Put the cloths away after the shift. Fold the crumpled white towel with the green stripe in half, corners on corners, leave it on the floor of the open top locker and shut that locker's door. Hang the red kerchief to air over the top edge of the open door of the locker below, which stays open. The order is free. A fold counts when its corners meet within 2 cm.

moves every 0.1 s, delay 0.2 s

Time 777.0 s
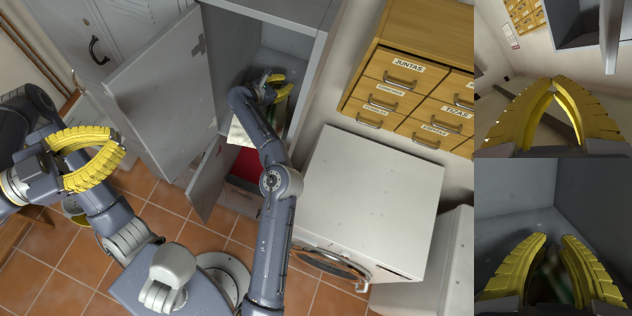C567 R545745433575536555559501419023e530710320 L449616308588496547454483587000e371660352

hold
R500503500
hold
hold
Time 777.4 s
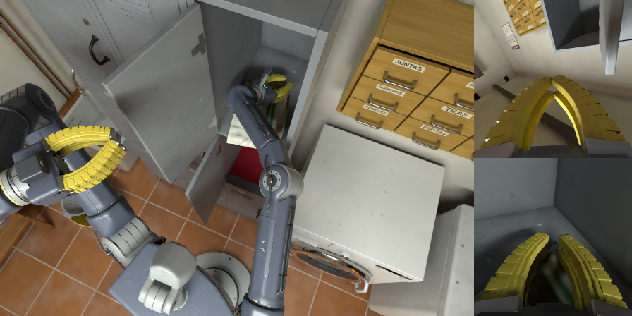C567 R545745433575536555559501419016e530710320 L449616308588496547454483587000e371660352

R500504500500500500492
R500503500500500500492
R499503500500500501492
hold
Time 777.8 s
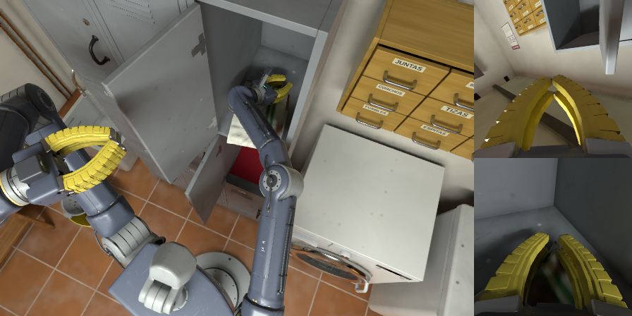C567 R545745433575536555559501419016e530710320 L449616308588496547454483587000e371660352

R500504501500500501494
hold
R499503500
R499503500
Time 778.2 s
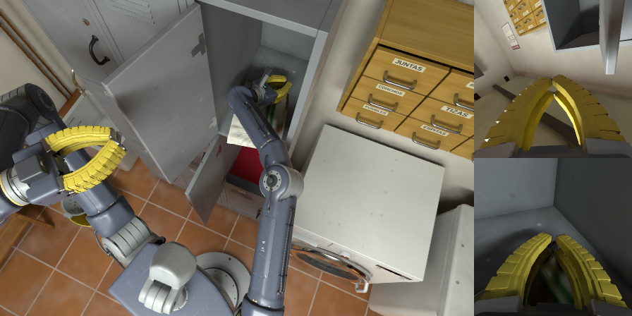C567 R545746433575536555559501419003e530710320 L449616308588496547454483587000e371660352

hold
hold
hold
R499502501
hold
